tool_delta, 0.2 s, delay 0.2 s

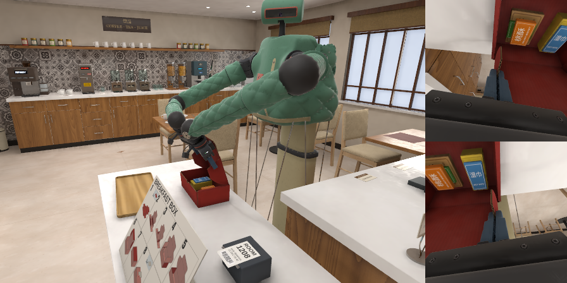R -82 460 1307, 45 86 23, -53 5 85, 2. L 9 458 1113, 47 86 19, -31 -4 95, 2. Base. Camera 1499, 0 29 96, 100 0 0

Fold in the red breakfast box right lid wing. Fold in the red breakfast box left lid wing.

R532505505503473501501 L533495506496473500501 B500500500
